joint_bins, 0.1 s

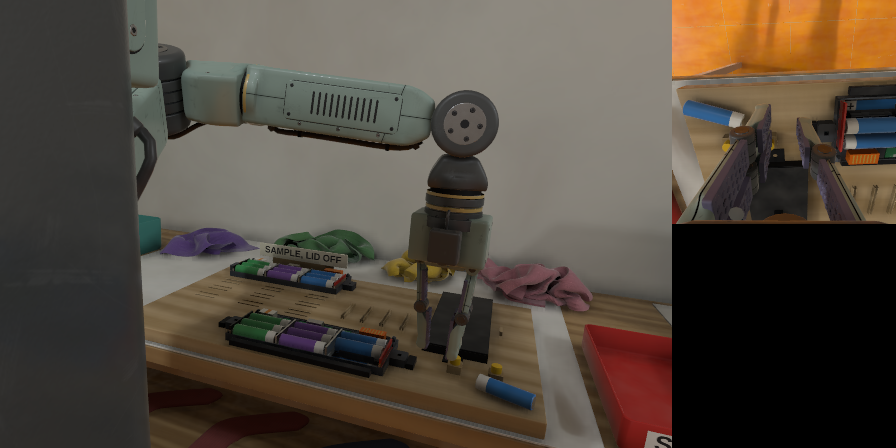R joints -31 109 86 118 72 85 -79, 590 -212 84, 0 1 -100, 14 99 1, 23. Torso joints 618. Base. Camera 66 -214 316, 95 25 -20, 26 -96 5

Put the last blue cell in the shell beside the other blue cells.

134 129 130 125 127 126 90 50 128 128 128 128
